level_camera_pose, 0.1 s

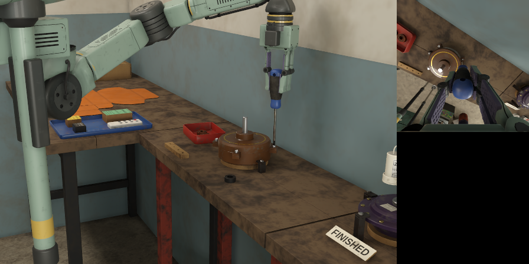R 199 264 1323, -1 100 -1, 82 0 -57, 31. Base. Camera 1282, 0 28 96, 100 0 0
R550566581499600499582500443031 B500500500

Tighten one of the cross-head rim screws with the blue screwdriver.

R550566581498600499544500410022
